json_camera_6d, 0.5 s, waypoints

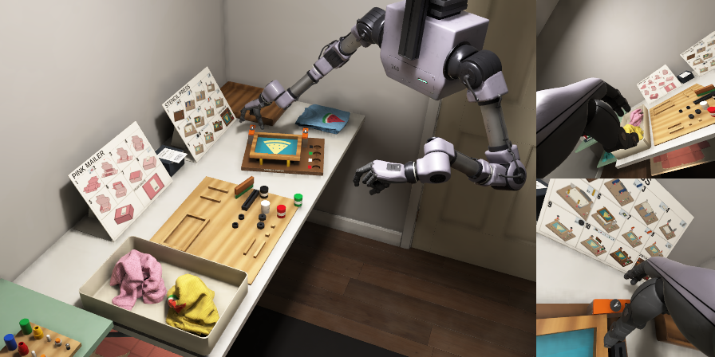R -75 -256 2638, -4 82 57, -81 -36 46, 96, tips 15 -11 123, 26 104 125, 5 103 126, -11 40 66, -27 38 59. L 297 23 1741, -53 61 59, 82 56 16, 40, tips 15 -19 124, 23 -74 126, 5 -74 125, -11 -40 66, -27 -38 59. Base. Camera 1450, 1 -81 -59
{"right": {"position": [-0.075, -0.256, 2.638], "rotation": [-0.582, 0.442, -0.683, -0.812, -0.356, 0.462], "gripper": 0.096, "thumb": [0.015, -0.011, 0.123], "index": [0.026, 0.104, 0.125], "middle": [0.005, 0.103, 0.126], "ring": [-0.011, 0.040, 0.066], "little": [-0.027, 0.038, 0.059]}, "left": {"position": [0.297, 0.023, 1.741], "rotation": [0.234, -0.568, 0.789, 0.815, 0.557, 0.160], "gripper": 0.040, "thumb": [0.015, -0.019, 0.124], "index": [0.023, -0.074, 0.126], "middle": [0.005, -0.074, 0.125], "ring": [-0.011, -0.040, 0.066], "little": [-0.027, -0.038, 0.059]}, "base": [0.000, 0.000, 0.000]}

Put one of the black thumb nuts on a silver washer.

{"right": {"position": [-0.073, -0.243, 2.620], "rotation": [-0.553, 0.454, -0.699, -0.832, -0.340, 0.438], "gripper": 0.086, "thumb": [0.015, 0.000, 0.124], "index": [0.025, 0.099, 0.125], "middle": [0.005, 0.098, 0.125], "ring": [-0.011, 0.040, 0.065], "little": [-0.027, 0.038, 0.059]}, "left": {"position": [0.297, 0.023, 1.741], "rotation": [0.234, -0.569, 0.789, 0.815, 0.557, 0.160], "gripper": 0.040, "thumb": [0.015, -0.020, 0.124], "index": [0.023, -0.074, 0.126], "middle": [0.005, -0.074, 0.125], "ring": [-0.012, -0.040, 0.066], "little": [-0.027, -0.038, 0.059]}, "base": [0.000, 0.000, 0.000]}
